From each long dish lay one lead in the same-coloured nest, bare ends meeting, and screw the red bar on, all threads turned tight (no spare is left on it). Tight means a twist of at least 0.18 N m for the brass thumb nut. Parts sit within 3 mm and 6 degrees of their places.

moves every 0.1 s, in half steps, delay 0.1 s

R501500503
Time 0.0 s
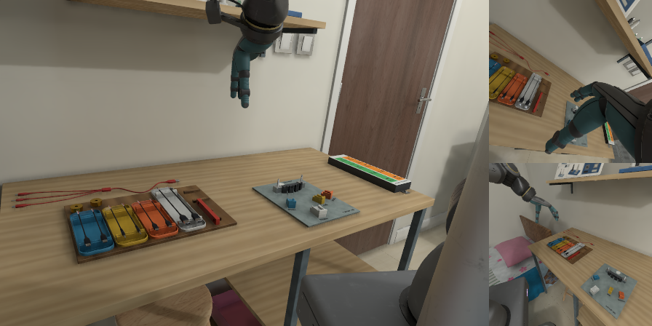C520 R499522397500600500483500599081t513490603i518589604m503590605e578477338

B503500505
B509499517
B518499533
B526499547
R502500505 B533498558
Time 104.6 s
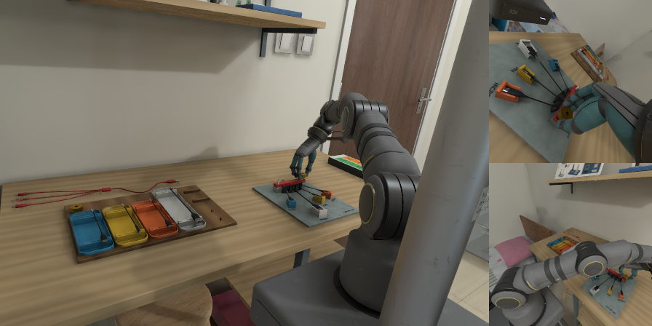C520 R552590489500600500415500447022t512522605i520556606m505556606e568532429

R500498500500604500500t502508498i499496499m500497499
R500498500500624500500
R500498497500636500500
R500498497500640500500i499496499
R500498497500642500500t503509498i499495499m500498499
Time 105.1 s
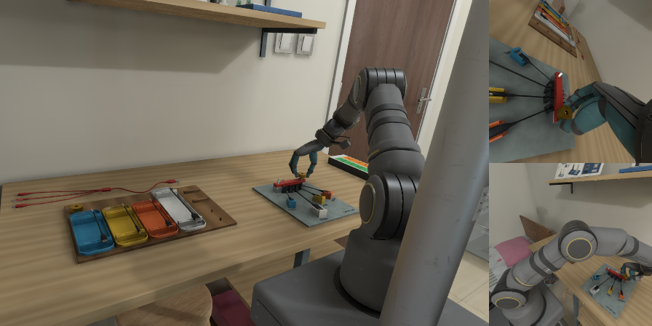C520 R552590489500600500401500513019t512523604i520555605m505554605e568513418

R500498497500644500500t503511497
R499498496502638499500m500497499
R499500496502630499500
R497500497502612499500t504511497
R497500500503594500500i499494498
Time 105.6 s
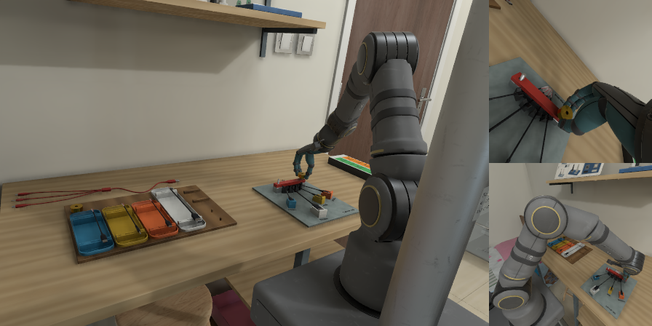C520 R553590489501600499455501590019t511523604i520555605m505554605e561500403

R496498501503576500500t504509498
R496498501503564500500
R496498501502558499500
R496498501499556498500e385544483
R494498502499556498500
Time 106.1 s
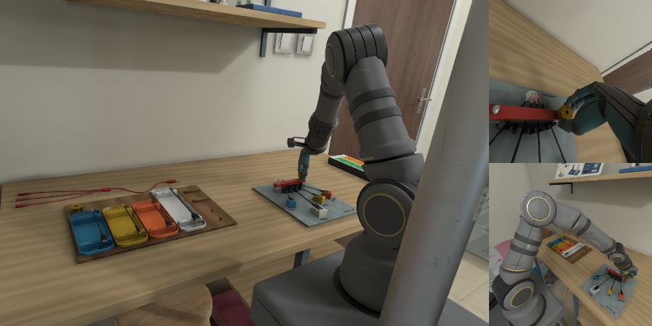C520 R553590489499600500510500599019t512523604i520556605m505554605e544500398

R494498502500560497500
R494498502500570497500
R495496504500582497500
R495496504500602497500
R495496504500622497500
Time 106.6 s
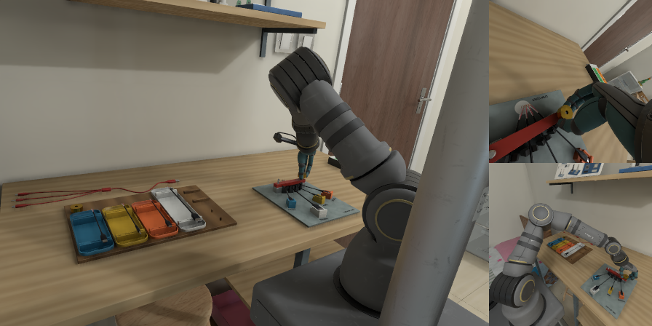C520 R553590489499600499553501585019t512523604i520555605m505553605e522514395

R494498502500636497500
R495498504499642496500
R497498503499642496500t506511497
R497500503499640496500
R498500501497632497500
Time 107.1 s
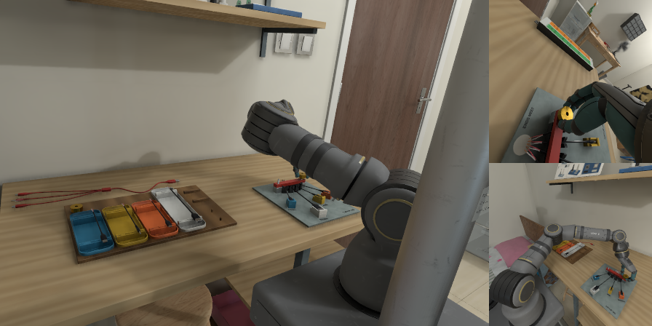C520 R553590489498600501599502510019t510523604i519555605m505554605e515538406

R498500501497618497500
R500500500497582497500
hold
R502500499496518498500m499494498
R501500502497506500500
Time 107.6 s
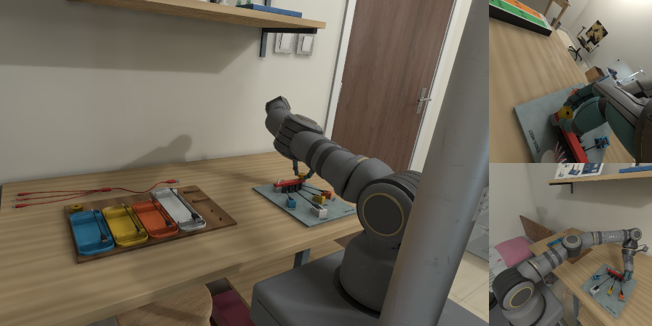C520 R552590489500600501581501441019t512524604i520556605m505555606e534545424

R501500502
hold
hold
R501500502500500500500
hold
hold
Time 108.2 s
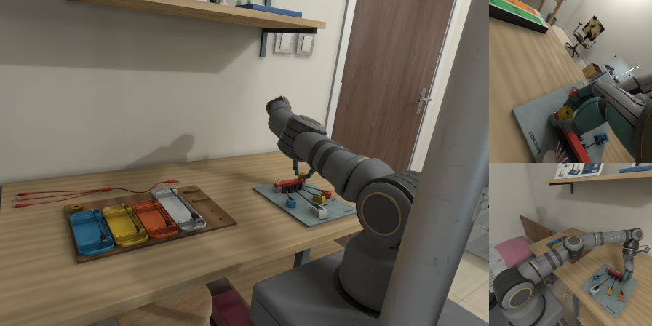C520 R552590489500600501580501440019t512524604i519556605m504555606e535545424

hold
R501500502499494498500t503506499i500496499m500497499
R501500502496486498500t501501500i500499500m500499500
R500500500496466498500t500499500i500501500m500501500
R500500500497440497500t500499500i500502500m500502500
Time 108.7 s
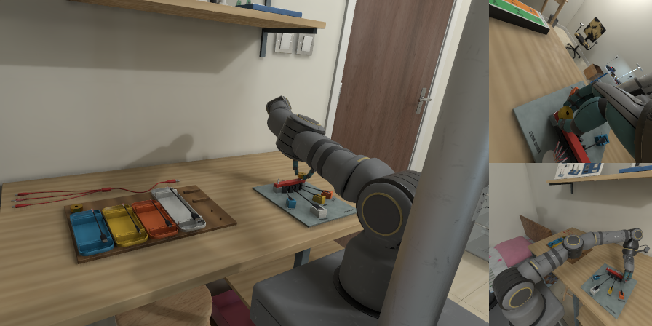C520 R552590489500600501582501442021t512523604i520556605m504555606e534545424

R500500500499408498500t500498500i500502500m500502500
R499500498499382498500t500497500i500503500m500502500
R500500497499364498500i500503500m500502500e411448387
R500500497499356496500i500501500m500502499
R502500496500354494500m500502500
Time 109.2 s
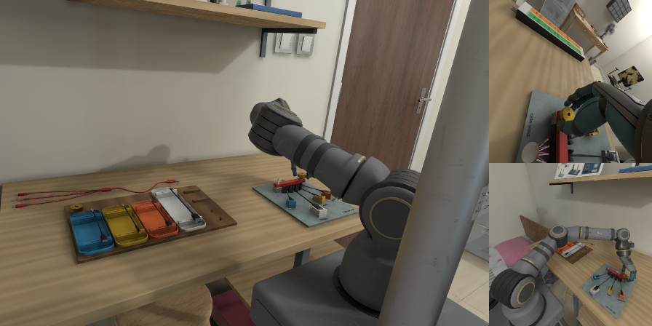C520 R552590490498600500600502509028t512520604i520560605m504559606e518538409

R502500496502354496500t501499500m501501500
R502502496500360497500i500501500m501501500
R503504497500370497500t501499500i500501500
R502502499502388496500
R500498500503404497500
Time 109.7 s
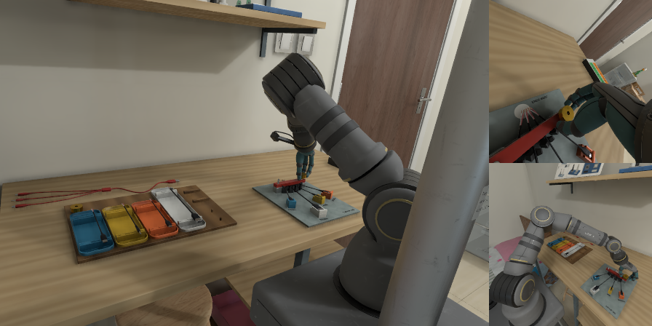C520 R553591489499600498550502587030t513519604i520561605m505561606e522515396

R498492501504416499500
R497490503503424500500
R498490504503424500500
R500492503501420502500e616484519
R500492503501404502500e606498525
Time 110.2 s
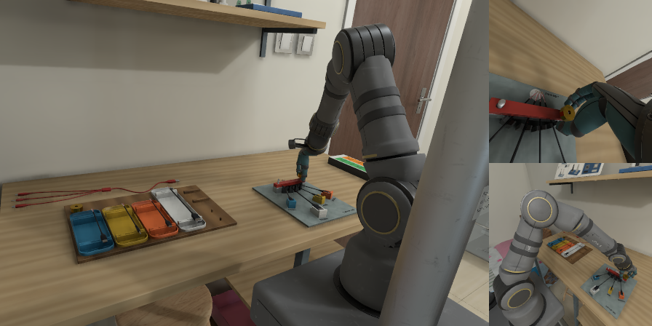C520 R553591488501600499494501600030t513518604i520561605m505561606e550499399

R498492504501386502500e591514535
R498494504501370502500
R498496504501360504500
R498500501500356503500
R502502499500354503500
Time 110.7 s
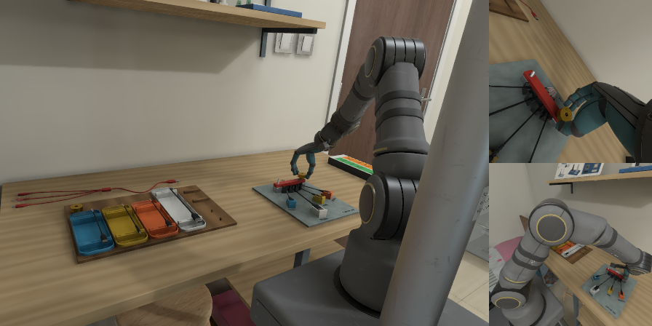C520 R552590489501600500423501564030t513518604i520561605m505561606e567502406

R503502497498354501500
R503502497498356501500
R503502497497364500500
R502502499497372500500
R503500497497400500500
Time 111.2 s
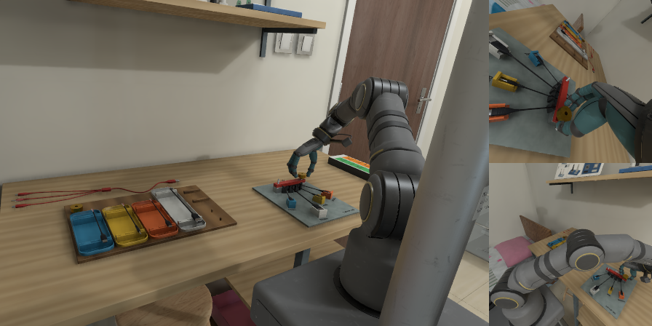C520 R552590489500600501405500469030t513518604i520561605m505561606e572521423

hold
R500500497500472500500
hold
R500500500
R500498500
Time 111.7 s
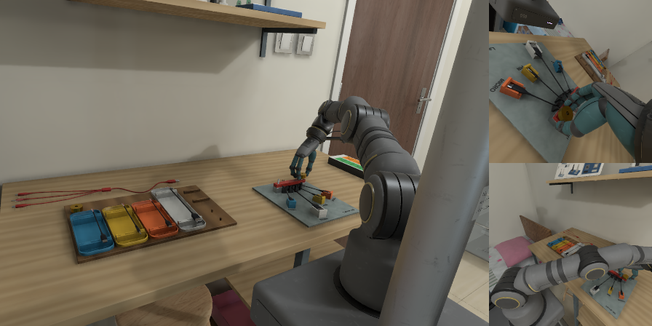C520 R552590489500600500422500438030t513518604i520561605m505561606e569536430

Rt500503500i500497500m500496500
R500498500499504498500t500505500i500495500m500494500
R500498500499506498500i500495500
R500498500500508500500t500504500i500495500m500494500
R500500500500512500500t500499500i500495500m500497500
R500500500500520500500t500502500i500499500m500498499
